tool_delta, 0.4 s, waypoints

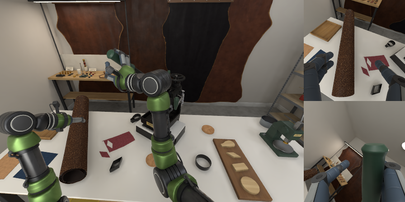R -161 127 515, -58 -37 73, 65 -75 13, 30, tips 0 -20 144, 12 28 146, -12 26 146. L -396 417 477, -23 69 68, 95 0 31, 100, tips 0 59 145, 12 -58 146, -12 -58 146. Base. Camera 1626, 0 52 85, 100 0 0

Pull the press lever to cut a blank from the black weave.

R490383447514510474480t500505498i500493499m500494499 L500499501500500500501t500501500m500499500 B500500500
